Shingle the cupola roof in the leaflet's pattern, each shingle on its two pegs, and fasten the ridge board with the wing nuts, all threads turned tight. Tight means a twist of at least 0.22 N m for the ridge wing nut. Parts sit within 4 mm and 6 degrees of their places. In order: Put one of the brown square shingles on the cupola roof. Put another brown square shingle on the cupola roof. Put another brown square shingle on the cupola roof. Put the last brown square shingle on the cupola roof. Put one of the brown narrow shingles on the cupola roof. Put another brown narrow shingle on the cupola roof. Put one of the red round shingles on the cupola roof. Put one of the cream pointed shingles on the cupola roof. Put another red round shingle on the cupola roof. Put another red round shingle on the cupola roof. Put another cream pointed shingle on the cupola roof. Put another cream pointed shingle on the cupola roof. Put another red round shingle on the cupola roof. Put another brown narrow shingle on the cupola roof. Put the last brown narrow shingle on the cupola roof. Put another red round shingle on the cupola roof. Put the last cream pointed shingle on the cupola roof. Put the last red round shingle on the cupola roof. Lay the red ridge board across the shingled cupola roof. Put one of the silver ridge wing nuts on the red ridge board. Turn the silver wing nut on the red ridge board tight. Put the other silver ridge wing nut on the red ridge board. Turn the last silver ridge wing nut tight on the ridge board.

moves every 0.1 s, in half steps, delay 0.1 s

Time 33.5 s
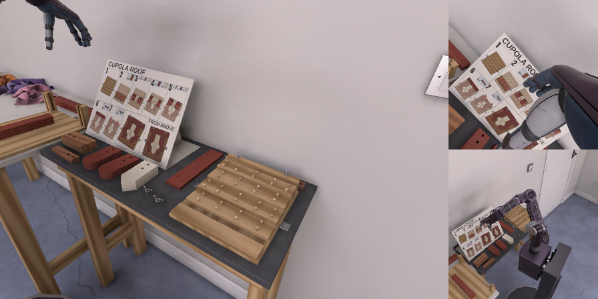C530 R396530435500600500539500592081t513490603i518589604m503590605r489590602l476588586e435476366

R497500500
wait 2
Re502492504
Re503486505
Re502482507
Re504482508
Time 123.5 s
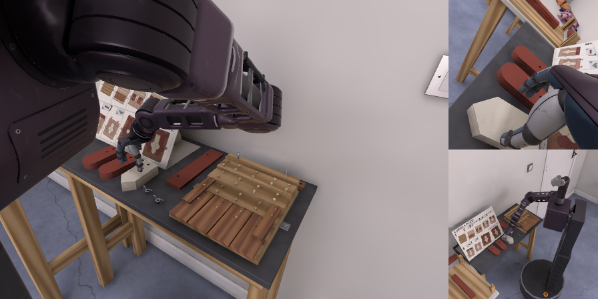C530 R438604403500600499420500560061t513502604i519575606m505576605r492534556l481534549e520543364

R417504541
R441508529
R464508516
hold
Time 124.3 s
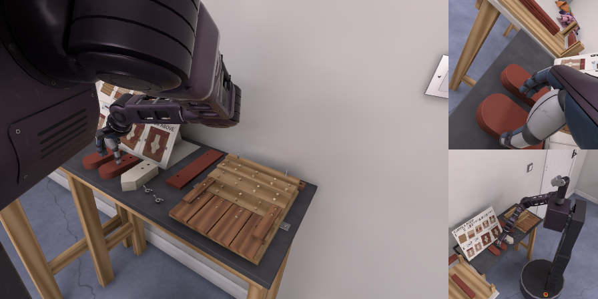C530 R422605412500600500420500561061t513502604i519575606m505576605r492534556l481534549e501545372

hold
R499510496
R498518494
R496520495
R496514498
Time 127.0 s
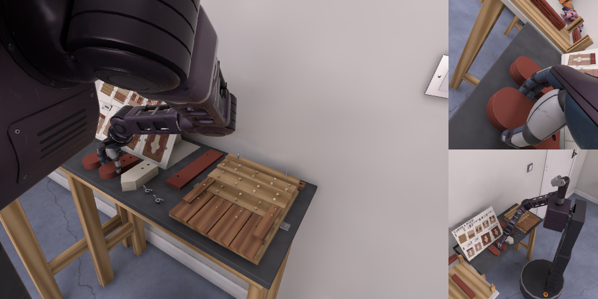C530 R422613411500600500420500561052t512506604i520570605m505571605r492534555l482533550e499549370

Ri499493499m500494499l501500498
Ri500492499r500500498l501500498
Rr500500498
Rr500500498l500500498
R499494498
R499484498i499493500r500500498l500500498
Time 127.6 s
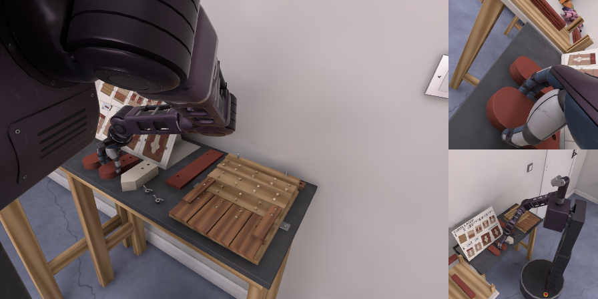C530 R422613411500600500420500561051t513507604i520569605m505570605r492534551l483533546e499549370

R506468495
R517450492
R539444481500498500500r500501498l500501499e555466502
R564454468498498501500
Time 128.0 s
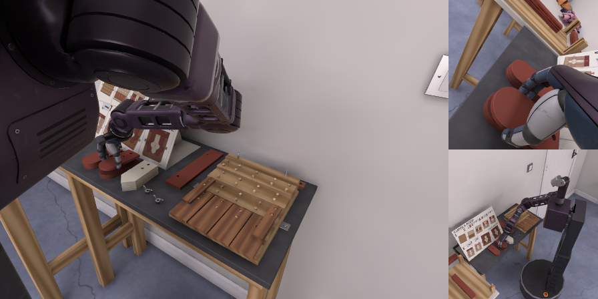C530 R423607410500600500420500561051t513507604i520570605m505570605r492534550l482533545e502547371

R584470458
R593488453496498501500
R596498453494496502500
R597500455494496502500
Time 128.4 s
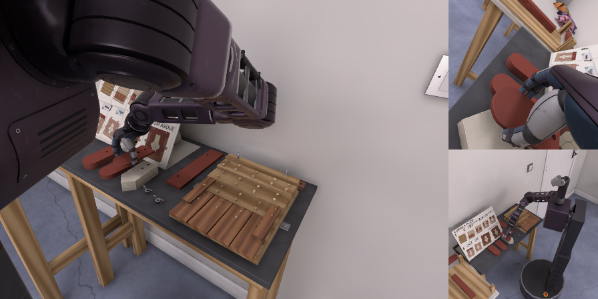C530 R439600402499600499420500560051t513507604i520570605m505570605r492534548l482534544e520542365

R596500453495496504500r500501499l500501499
R597500452493496503500e579458441
R596500453493496503500e571450442
R594500454493496503500
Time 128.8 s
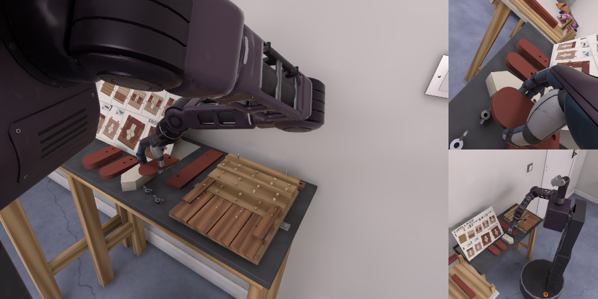C530 R460600393496600495418500557051t513507604i520570605m505570605r492535547l482535543e537536353

R596500453494496502500
R596500453494496502500
R594502454
R591506457497498503500
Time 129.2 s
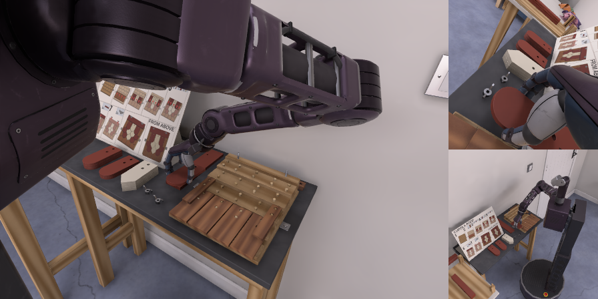C530 R480600383494599491417500555051t513507604i520570605m505570605r492535547l482535543e549526339

R576510464
R554516474
R530514483
R511508494
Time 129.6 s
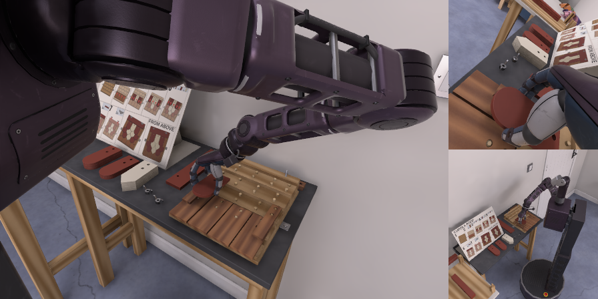C530 R496602375493599490416499554051t513507604i520570605m505570605r492535547l482535543e555521327

R500502500499498498500
R497500500
hold
hold
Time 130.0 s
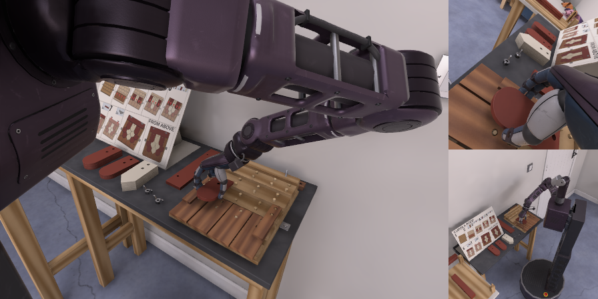C530 R498603374493599489416500554051t513507604i520570605m505570605r492535547l482535543e555521326

R496502501498504501500
R494506499
R494508499
R497508500500502500500
R497506500
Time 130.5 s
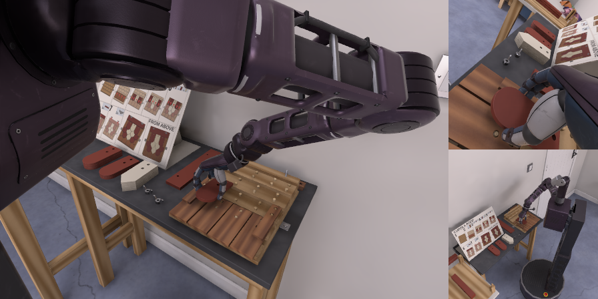C530 R498604375492599489417500555051t513507604i520570605m505570605r492535547l482535543e555522327

R497508500
R497508500
R497508500
hold
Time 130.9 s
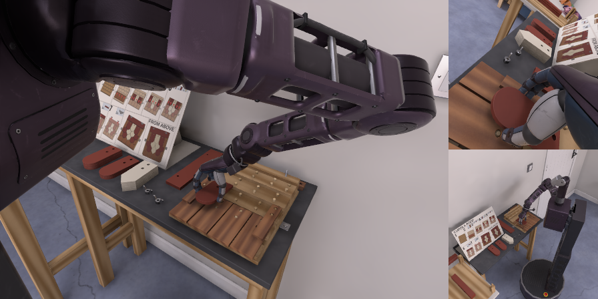C530 R497606375492599489417500556051t513507604i520570605m505570605r492535547l482535543e554523327

R499504498
hold
hold
hold
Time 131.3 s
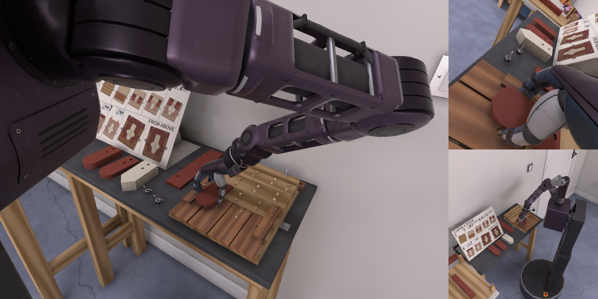C530 R498607374492599489417500556051t513507604i520570605m505570605r492535547l482535543e554523327

Rt500506500i500496500m500497500
Rt501500500i500500501m500499500
Rt500498500i500502500m500502500
Rt500496500i500504500m500504500
Rt500495500i500506499m500506500r500500501l500500501
Rt500497500m500506500l501498502
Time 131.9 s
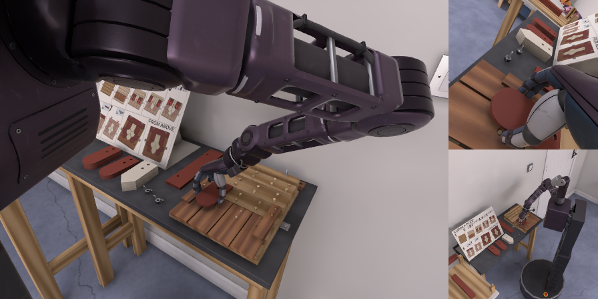C530 R498607374492599489417500556057t512503604i520573606m505572605r492535547l482535543e554523327

Rm500506500r500499505l500498504
Ri500501500r500499504l500499503
Rm499500500l500500502
Rt500501500m500499500r500500502l500501503
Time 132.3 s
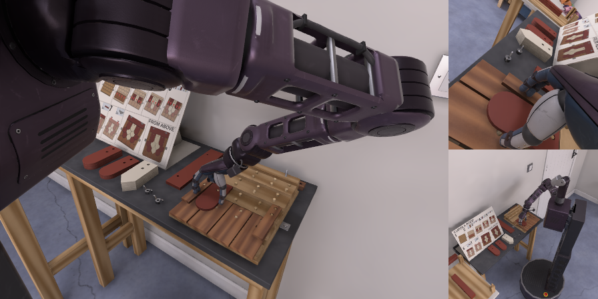C530 R498607374492599489417500556064t512501604i520577605m505578605r492534552l482533547e554523327

R497494500m500498500
R497484500r500500502l500500501
R493476503l500500501
R481472508r500500502l501499501
R459478516502498499500
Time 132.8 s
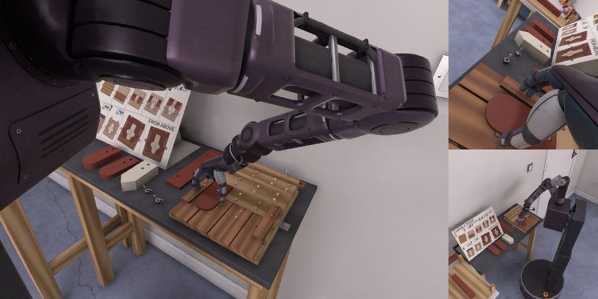C530 R497604375492599489417500556062t512502604i520577605m505577605r492534554l482533549e555522327

R431488525503498497500e482510551
R412496535505496496500e470520571
R402500538505496496500
R399500538506496495500
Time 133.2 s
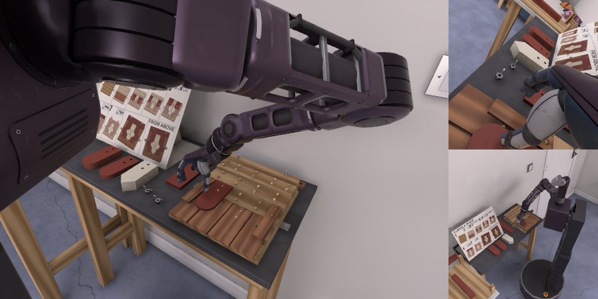C530 R485601380494599490416500554062t512502604i520577605m505577605r492534555l483533550e551524336

R398500536509494495500
R397498538509494495500
R399498538507496497500
R401500537507496497500
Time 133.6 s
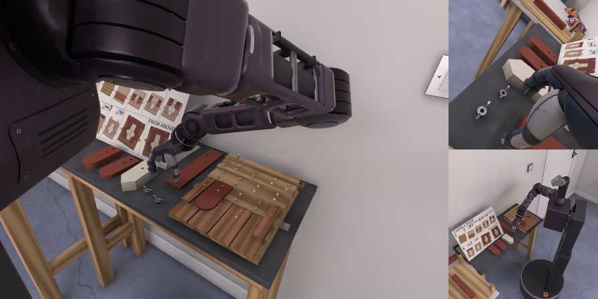C530 R464601388498600495414501551062t512502604i520577605m505577605r492534555l483533550e540533350

R404502537507496497500
R420504531
R441508522504498499500
R466510512
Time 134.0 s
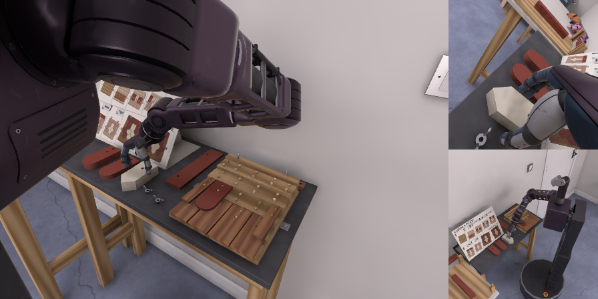C530 R445602396500600499413501549062t512502604i520577605m505577605r492534555l483533550e526540362

hold
hold
hold
R497514500i500499500e497500503
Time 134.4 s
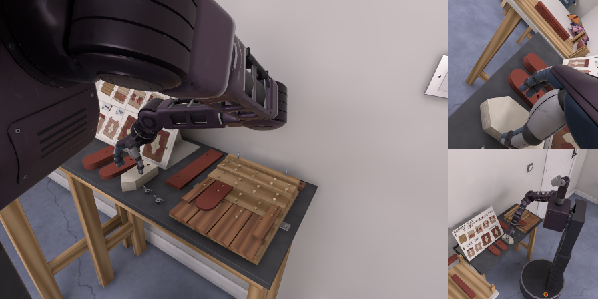C530 R441603397500600500413500548062t512502604i520577605m505577605r492534555l483533550e522541364

R497528500
R497530500
R497524497
R499516498
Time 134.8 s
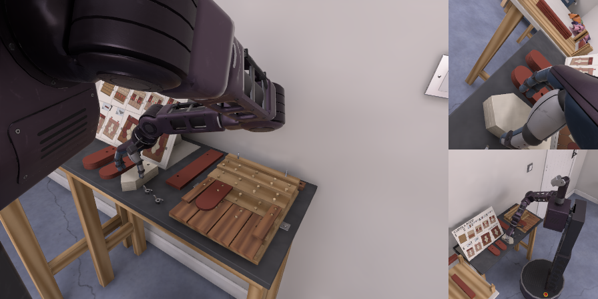C530 R441607398500600500413500548062t512502604i520576605m505577605r492534555l483533550e521543364

R497512500
R497508500
hold
R499502498
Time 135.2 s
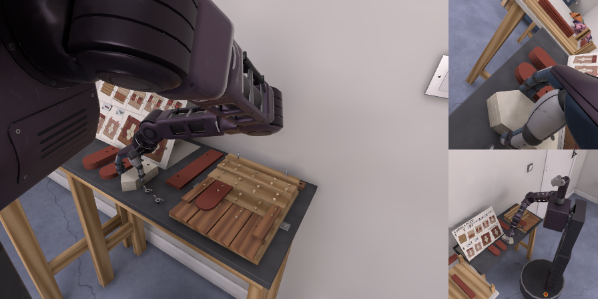C530 R441610397500600500413500548062t512502604i520576605m505577605r492534555l483533550e520544363

hold
hold
hold
Rt500506500i500494500m500495500
hold
